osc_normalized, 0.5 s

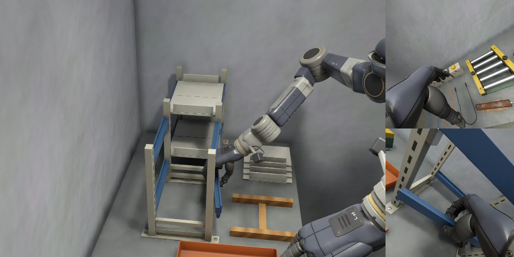R 517 -278 961, 14 -1 -99, 99 -2 14, 13, tips 15 31 124, 23 60 125, 6 60 125, -10 43 56, -22 42 51. L 435 402 1309, 0 0 -100, -100 0 0, 96, tips 15 12 123, 21 -106 124, 4 -106 125, -13 -107 122, -28 -104 102. Base. Camera 636 831 1812, -3 -86 -51, -100 3 1

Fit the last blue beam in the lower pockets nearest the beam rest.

[0.054, -0.005, -0.012, -0.004, -0.007, -0.138, 1.00, 0.000, 0.000, 0.000, 0.000, 0.000, 0.000, 0.000, 0.000, 0.000, 0.000, 0.000, 0.000, 0.000, 0.000, 0.000, -0.003, -0.001, 0.001, 0.000, 0.000, 0.000, -1.00, 0.000, 0.000, 0.000, 0.000, 0.000, 0.000, 0.000, 0.000, 0.000, 0.000, 0.000, 0.000, 0.000, 0.000, 0.000, 0.000, 0.000, 0.000]
